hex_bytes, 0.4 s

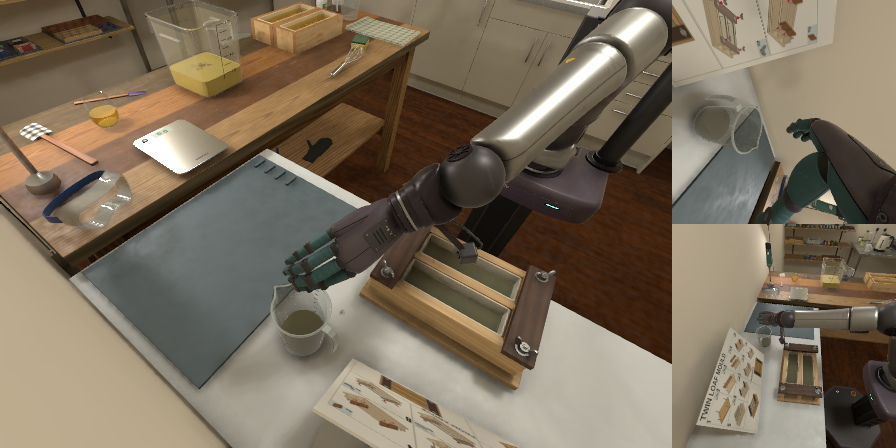R 6 414 295, -58 70 42, -57 2 -82, 96, tips 15 -19 119, 21 113 120, 4 113 122, -13 114 117, -28 111 98. Base. Camera 625, 4 76 65, 100 -5 0

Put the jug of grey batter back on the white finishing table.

802805803800800800000800800800800800800800800800800800800800800800800800800
